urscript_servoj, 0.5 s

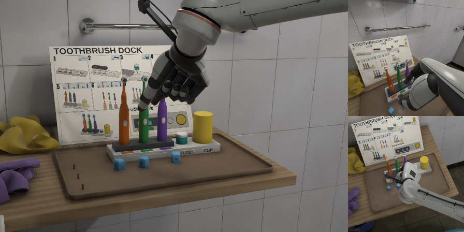R joints -30 -13 117 -66 63 108, 589 144 974, 51 28 -81, 48 -88 1, 22, tips 21 36 177, 22 98 178, 9 61 105, -14 57 94, -30 55 84. Torso joints 288. Camera -197 671 1190, 77 -58 -26, -60 -80 3
servoj([-0.5155, -0.2292, 2.0343, -1.1571, 1.0915, 1.8905])
rq_move(213)
set_thumb([0.021, 0.036, 0.177])
set_index([0.022, 0.098, 0.178])
set_middle([0.009, 0.061, 0.105])
set_ring([-0.014, 0.057, 0.094])
set_little([-0.030, 0.055, 0.084])
set_torso([0.288])

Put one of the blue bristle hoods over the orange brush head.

servoj([-0.5190, -0.1461, 2.1909, -1.2603, 0.9462, 2.1893])
set_thumb([0.022, 0.036, 0.177])
set_index([0.021, 0.097, 0.178])
set_middle([0.009, 0.062, 0.105])
set_little([-0.030, 0.056, 0.084])
